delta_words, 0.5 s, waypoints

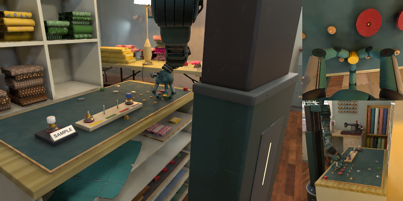R 71 357 1094, 0 100 0, 96 0 29, 24, tips 0 -19 136, 18 10 136, -18 10 137. Base. Camera 1145, 0 32 95, 100 1 0

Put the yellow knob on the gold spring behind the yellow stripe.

R down 1 close 16t500502498i495497497m505497497
